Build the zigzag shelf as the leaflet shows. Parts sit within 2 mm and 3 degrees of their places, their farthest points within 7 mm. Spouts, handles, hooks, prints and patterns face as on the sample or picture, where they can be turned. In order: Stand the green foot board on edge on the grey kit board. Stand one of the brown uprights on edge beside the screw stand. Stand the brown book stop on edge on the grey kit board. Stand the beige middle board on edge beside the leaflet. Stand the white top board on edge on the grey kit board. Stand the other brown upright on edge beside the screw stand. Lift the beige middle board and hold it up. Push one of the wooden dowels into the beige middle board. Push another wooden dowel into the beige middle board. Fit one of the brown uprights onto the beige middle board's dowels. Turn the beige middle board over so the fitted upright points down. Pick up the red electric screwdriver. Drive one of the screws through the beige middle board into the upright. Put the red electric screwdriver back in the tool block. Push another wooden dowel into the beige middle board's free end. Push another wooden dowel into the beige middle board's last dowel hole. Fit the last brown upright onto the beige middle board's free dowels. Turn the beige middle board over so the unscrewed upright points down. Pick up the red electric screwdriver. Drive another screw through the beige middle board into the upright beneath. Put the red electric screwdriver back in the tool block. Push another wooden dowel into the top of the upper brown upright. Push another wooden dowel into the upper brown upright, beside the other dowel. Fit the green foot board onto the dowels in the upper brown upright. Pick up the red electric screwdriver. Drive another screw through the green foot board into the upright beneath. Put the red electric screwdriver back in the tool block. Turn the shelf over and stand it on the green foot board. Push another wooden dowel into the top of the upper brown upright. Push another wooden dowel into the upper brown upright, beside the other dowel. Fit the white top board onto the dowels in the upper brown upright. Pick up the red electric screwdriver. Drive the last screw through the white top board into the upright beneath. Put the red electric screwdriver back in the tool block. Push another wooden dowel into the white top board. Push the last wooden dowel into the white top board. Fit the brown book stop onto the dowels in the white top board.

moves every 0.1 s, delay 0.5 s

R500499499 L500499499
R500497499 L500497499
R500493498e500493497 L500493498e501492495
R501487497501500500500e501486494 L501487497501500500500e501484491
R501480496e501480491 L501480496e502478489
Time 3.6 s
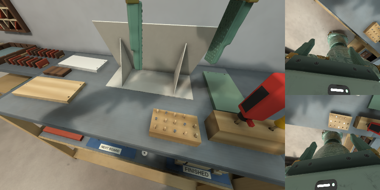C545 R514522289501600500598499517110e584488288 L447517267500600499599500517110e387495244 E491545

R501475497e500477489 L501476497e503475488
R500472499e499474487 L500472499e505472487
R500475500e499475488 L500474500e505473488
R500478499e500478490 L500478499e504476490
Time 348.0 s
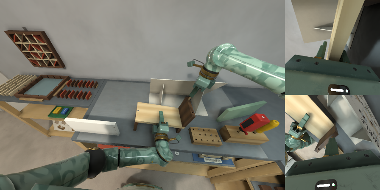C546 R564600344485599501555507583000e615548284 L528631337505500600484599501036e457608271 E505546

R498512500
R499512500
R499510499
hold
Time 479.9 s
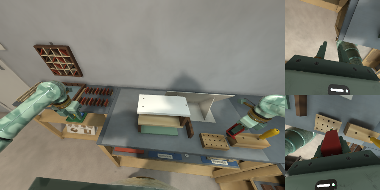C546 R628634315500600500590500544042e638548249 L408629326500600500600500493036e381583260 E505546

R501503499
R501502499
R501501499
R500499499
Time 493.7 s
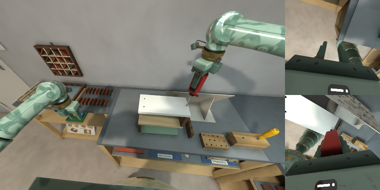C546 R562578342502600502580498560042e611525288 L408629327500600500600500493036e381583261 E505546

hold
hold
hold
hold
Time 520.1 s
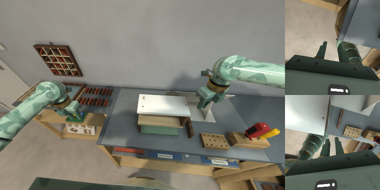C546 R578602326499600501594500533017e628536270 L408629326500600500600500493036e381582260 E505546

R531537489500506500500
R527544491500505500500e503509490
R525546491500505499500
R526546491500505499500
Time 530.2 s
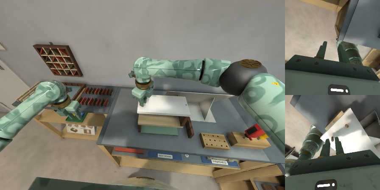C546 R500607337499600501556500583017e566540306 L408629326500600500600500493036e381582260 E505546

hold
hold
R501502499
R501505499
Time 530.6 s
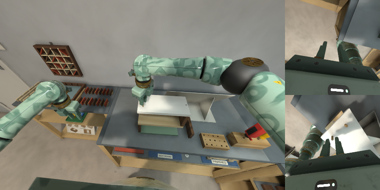C546 R500607337500600501556500583000e566540306 L408629326500600500600500493036e381582260 E505546

R500508500
R500509500
R500510500
R501512500
R501512500
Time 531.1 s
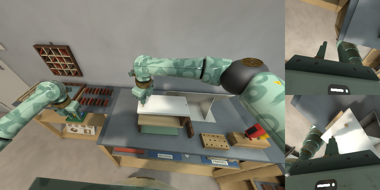C546 R501608337499600501556500583000e566541306 L408629326500600500600500493036e381582260 E505546

R501512500
hold
R501509500
hold
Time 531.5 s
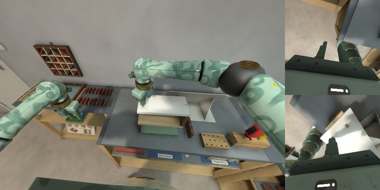C546 R500610338499600501556500583000e566543306 L408629326500600500600500493036e381583261 E505546

hold
R501504499
R501499499
R505492499499501500500
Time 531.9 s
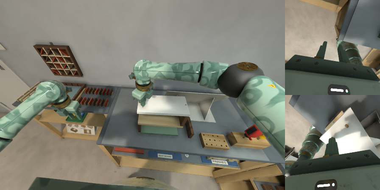C546 R500611338499600501556499583000e566543306 L408629326500600500600500493036e381583261 E505546

R511485499500503500500
R522479498500506500500
R533479496500510500500
R544483496500513500500
R551488496499516500521
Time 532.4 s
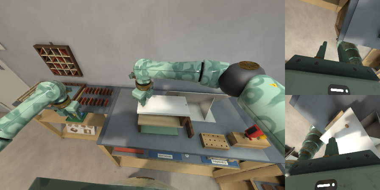C546 R501609337499600500556500583000e567542306 L408629326500600500600500493036e381582260 E505546

R554492496499518500500
R555495495499520500532
R555498495499521500500
R555499496500522500507
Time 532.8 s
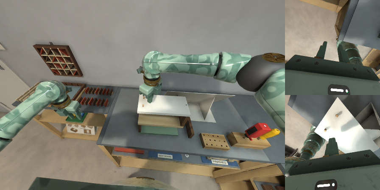C546 R517601336499600501569499573000e580535304 L408629326500600500600500493036e381582260 E505546

R555500496500522500500
R555500496499522500500
R554500496499521500500
R553501496499521500500
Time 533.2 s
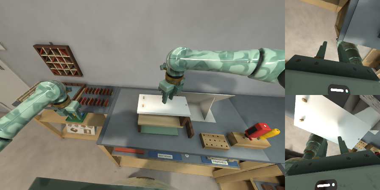C546 R537599335499600501585500553035e599532297 L408629326500600500600500493036e381582260 E505546

R548506496500519499500
R541514497500516499500
R529527498500511500500
R519538499500507500500
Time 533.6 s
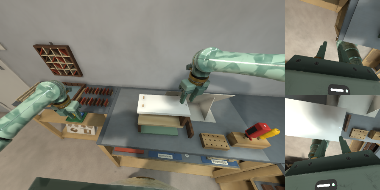C546 R563599334499600501598501520042e614531285 L408629326500600500600500493036e381582260 E505546

R511547500500504499500
R506551500
R503553500500501500500
R503554500500501500500
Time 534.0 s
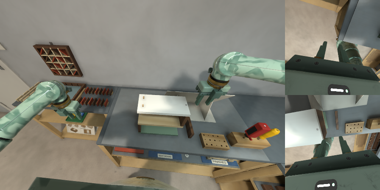C546 R578605334499600501600501500042e623535277 L408629326500600500600500493036e381582260 E505546

R504555501501501500500
R504553501501501500500e489525507
R503549501501501500500
R502543501
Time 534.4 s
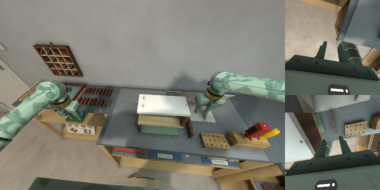C546 R581627333500600500600500496042e622545278 L408629326500600500600500493036e381582260 E505546

R501532500
R500520500
R500510500501501500500
hold
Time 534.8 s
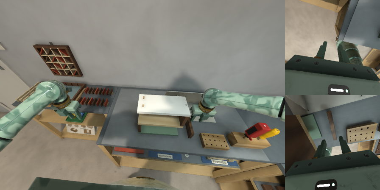C546 R583649333500600500600500494042e617556281 L408629326500600500600500493036e381582260 E505546

hold
hold
R500499500
hold
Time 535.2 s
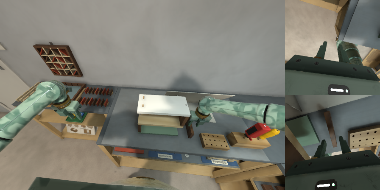C546 R583660333500600500600500493042e615562282 L408629326500600500600500493036e381582260 E505546

hold
R500505498500499500500
R500512497499499500500
R501521497499499500500
R501528498
R500531499
R500528499500500500486
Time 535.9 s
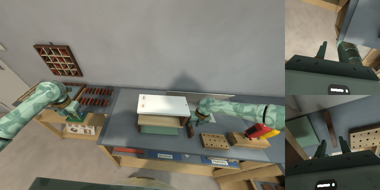C546 R583660333500600501600500494042e614562282 L408629326500600500600500493036e381582260 E505546

R500520499
R500512500
hold
hold
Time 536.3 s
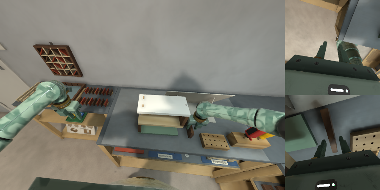C546 R583671332500600499600500495042e610569282 L408629326500600500600500493036e381582260 E505546

hold
R500500500500500500472
hold
hold
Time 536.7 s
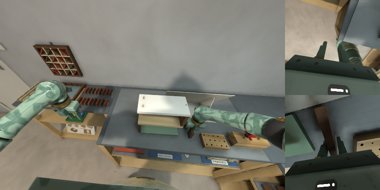C546 R583677332499600499600501495028e607574283 L408629326500600500600500493036e381582260 E505546

hold
R500498499
R500493499
R500486500
R500477499e512482500
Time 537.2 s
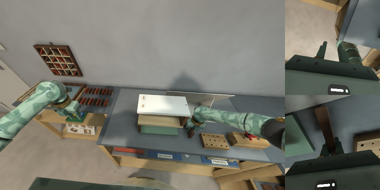C546 R583677332500600499600500494017e607574283 L408629326500600500600500493036e381582260 E505546

R500471499
R500473499500500500500
R500481499
R500490499
hold
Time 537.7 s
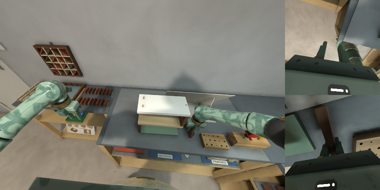C546 R583673332500600499600500495017e610570283 L408629326500600500600500493036e381583260 E505546

hold
hold
hold
R500492499
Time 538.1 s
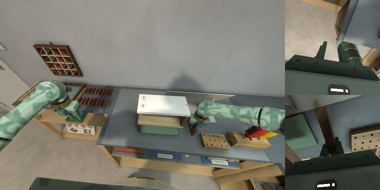C546 R583664332500600500600500495017e614564282 L408629326500600500600500493036e381582260 E505546

R499484499
R498471500
R497460500
R497451499
R496447499
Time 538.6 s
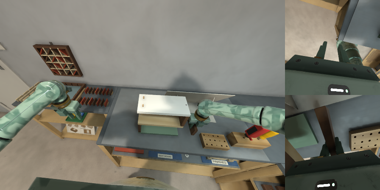C546 R583662332500600500600500495017e614563282 L408629326500600500600500493036e381582260 E505546

R496444499e510469495
R496443499e509469494
R496443499e506471496
R495445499
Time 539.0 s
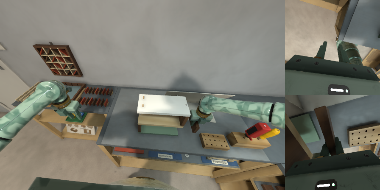C546 R583650332500600500600500495017e619555280 L408629326500600500600500493036e381582260 E505546

R491450500
R484456501
R472469503
R462481505500499500500
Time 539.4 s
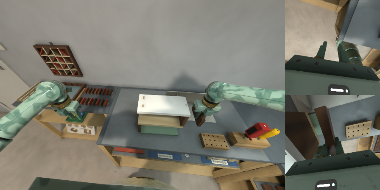C546 R581623332500600500600500494017e623543277 L408629326500600500600500493036e381582260 E505546

R453491506
R448496506
R445498506
R444499507
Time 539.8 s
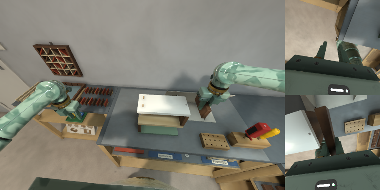C546 R574605333500600500600500494017e621534279 L408629326500600500600500493036e380582260 E505546

R445499507
R445498507
R446496506
R447494506
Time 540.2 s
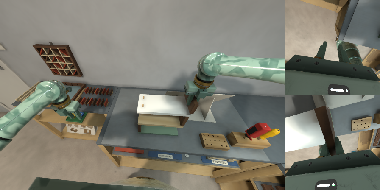C546 R556603334500600500600500495017e609531290 L408629326500600500600500493036e380582260 E505546

R451492506
R457492505
R468493504
R479495503
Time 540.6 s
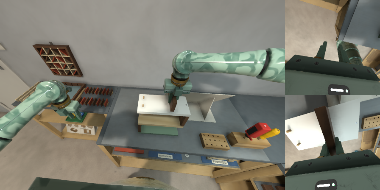C546 R532603337500600499600500495017e590530300 L408629326500600500600500493036e381582260 E505546

R491497501501500500500
hold
hold
hold
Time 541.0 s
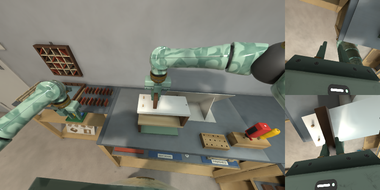C546 R512600339500600499600500495017e574529304 L408629326500600500600500493036e381582260 E505546

R500499500
hold
hold
hold
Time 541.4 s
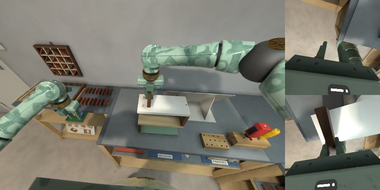C546 R508599340500600500600500495017e571529304 L408629326500600500600500493036e381582260 E505546

R495500499
R489502499
R485503500
R484504501
R487505500501500501500
R491506500
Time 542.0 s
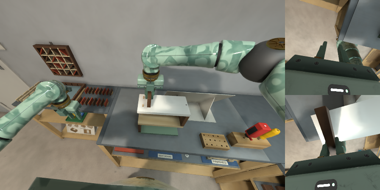C546 R508599340500600500600500495017e571529305 L408629326500600500600500493036e380582260 E505546

R496507499
R499507500
R500506500
R501505500
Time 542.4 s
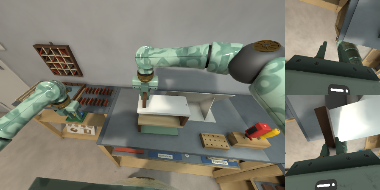C546 R502601340500600500600500495017e565531305 L408629326500600500600500493036e381582260 E505546

R501505499
R500504500
hold
R500502500
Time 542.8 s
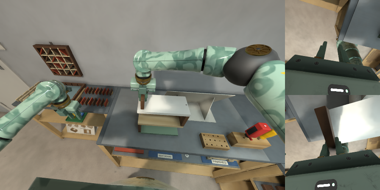C546 R500604340499600501600501495017e564533305 L408629326500600500600500493036e381582260 E505546

hold
hold
R500504500
R500506500
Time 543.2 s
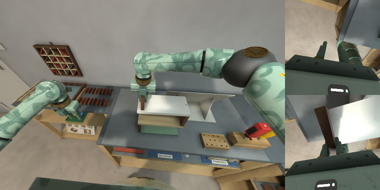C546 R501606340499600500600501495017e564534306 L408629326500600500600500493036e381582260 E505546

R500508500
R500510500
R500511500
R500512500
R500513500
R500514500
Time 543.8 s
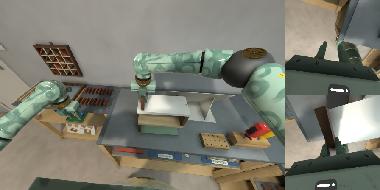C546 R500607340499600500600501495017e563534306 L408629326500600500600500493036e381582260 E505546

R500515500
R501515500
hold
hold
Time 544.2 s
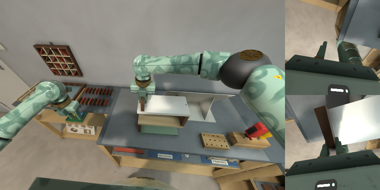C546 R500609340500600500600500495017e563536306 L408629326500600500600500493036e381582261 E505546

hold
R501513500
R501515500
R500516500
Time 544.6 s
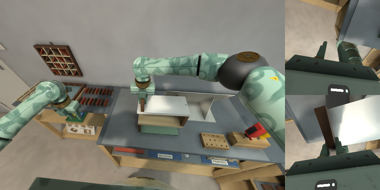C546 R500610340500600501600500495017e562536306 L408629326500600500600500493036e381582261 E505546

R501516500
R501516500
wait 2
R501510500
R501504500
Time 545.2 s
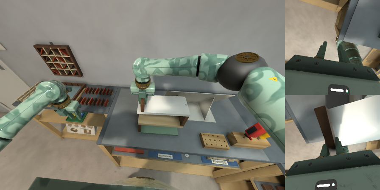C546 R500611341501600501600499495017e562537306 L408629327500600500600500493036e381582261 E505546

R501499499
R501497499500500501523
R500498499
R500498500
hold
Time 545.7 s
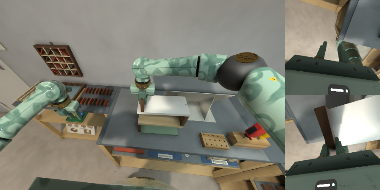C546 R500610340500600501600500495017e563536306 L408629326500600500600500493036e381582261 E505546

R500496500
R500484499
R500470499
R500462499
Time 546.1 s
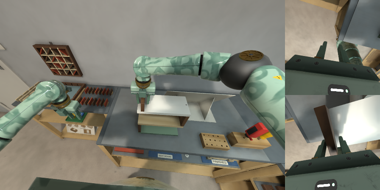C546 R500609340499600501600501495040e563536306 L408629326500600500600500493036e381582260 E505546

R500463498
R501477499
hold
hold
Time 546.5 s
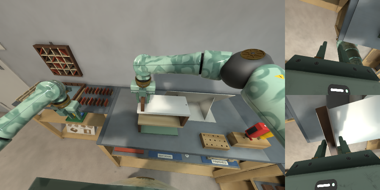C546 R500604340499600501600501495040e564532305 L408629326500600500600500493036e381582260 E505546

hold
hold
hold
R507499496
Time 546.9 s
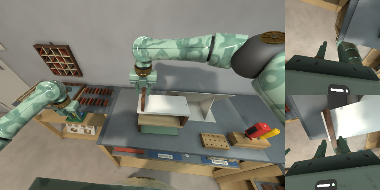C546 R501592340499600501600501495040e565526305 L408629326500600500600500493036e381582260 E505546

R515499493
R528498488
R538497483
R547497479
R551497477499500500500
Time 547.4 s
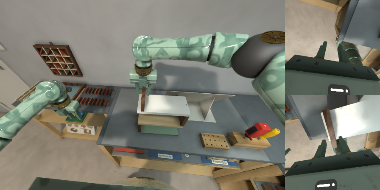C546 R501592340499600501600501495040e566526304 L408629326500600500600500493036e381582260 E505546

R550497477
R544497480
R532498485
R521499490
